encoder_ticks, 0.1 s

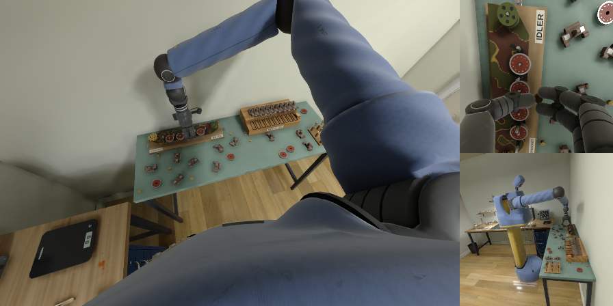R joints 98 15 -113 102 -69 3 -4, 701 36 884, 0 -1 -100, -100 0 0, 2, tips 0 -14 158, 15 12 160, -15 10 159. Torso joints 729. Base. Head -16 57. Camera 125 -22 1531, 52 -15 -84, -27 -96 0
3165,2224,768,3213,1264,2086,2001,2,0,-14,158,15,12,160,-15,10,159,729,0,0,2048,1867,2696

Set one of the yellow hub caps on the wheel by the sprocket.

3159,2170,780,3154,1260,2101,2001,0,0,-12,157,15,10,159,-15,9,159,729,0,0,2048,1867,2696
